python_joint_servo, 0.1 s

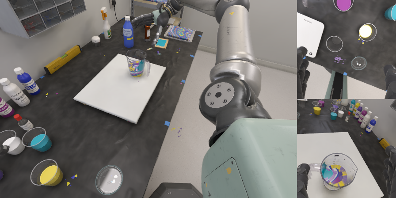R joints 41 116 -70 55 -36 92 111, 291 -757 276, 70 53 -48, 70 -63 34, 126, tips 0 -75 145, 23 74 147, 0 74 147, -23 74 147. L joints 138 -13 -128 61 -74 64 -114, 557 -56 325, 0 0 -100, 0 -100 0, 126, tips 0 76 145, 23 -74 147, 0 -74 147, -23 -74 147. Torso joints 647. Camera 274 -22 627, -3 -65 -76, -100 -2 5
right.servo_j([0.720, 2.018, -1.214, 0.955, -0.629, 1.603, 1.938])
right.gripper.move(0.126)
right.move_thumb(0.000, -0.075, 0.145)
right.move_index(0.023, 0.074, 0.147)
right.move_middle(0.000, 0.074, 0.147)
right.move_ring(-0.023, 0.074, 0.147)
left.servo_j([2.416, -0.230, -2.237, 1.062, -1.286, 1.123, -1.982])
left.gripper.move(0.126)
left.move_thumb(0.000, 0.076, 0.145)
left.move_index(0.023, -0.074, 0.147)
left.move_middle(0.000, -0.074, 0.147)
left.move_ring(-0.023, -0.074, 0.147)
torso.move(0.647)

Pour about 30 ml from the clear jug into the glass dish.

right.servo_j([0.775, 1.978, -1.326, 0.824, -0.564, 1.717, 2.136])
left.servo_j([2.417, -0.232, -2.241, 1.059, -1.286, 1.127, -1.984])
